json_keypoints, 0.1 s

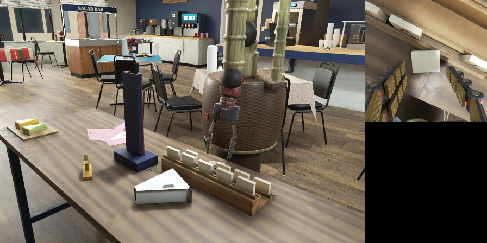R 279 297 62, 21 15 -97, 80 -59 8, 69. Base. Camera 760 1163 511, -34 -88 -32, -94 35 1
{"arm": {"points": [253.4, 279.5, 177.8, 243.1, 323.6, 58.2, 314.3, 271.1, 65.6]}, "base": [0.0, 0.0, 0.000]}

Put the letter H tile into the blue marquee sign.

{"arm": {"points": [254.0, 279.4, 172.2, 243.7, 323.5, 52.6, 315.0, 271.0, 60.0]}, "base": [0.1, -0.1, 0.000]}
